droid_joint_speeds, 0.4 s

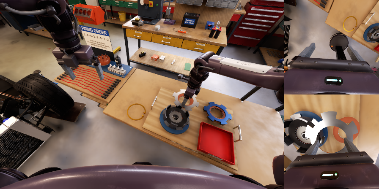R joints 96 41 -113 78 -72 8 68, 552 -277 136, -1 1 -100, 87 -50 -1, 84. L joints 152 39 -135 107 -79 42 143, 451 240 405, 0 0 -100, 0 -100 0, 110. Torso joints 870. Base. Camera 133 2 695, 62 2 -78, 3 -100 0

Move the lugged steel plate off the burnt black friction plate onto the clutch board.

[-0.14, -0.35, -0.15, -0.90, 0.11, 0.29, -0.69, 0.19, 0.00, 0.00, 0.00, 0.01, 0.00, 0.00, 0.00, 0.00, 0.000, 0.000, 0.000, 0.000]
